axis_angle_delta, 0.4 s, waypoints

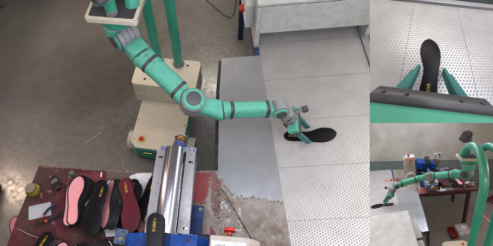R 213 874 810, -6 57 -82, 99 10 0, 73. Camera 1235 614 2582, -49 -17 -86, -18 98 -8

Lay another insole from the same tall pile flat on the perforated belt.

position: 1.8 -3.3 6.8; rotation: -0.11 0.04 -0.99 3.1
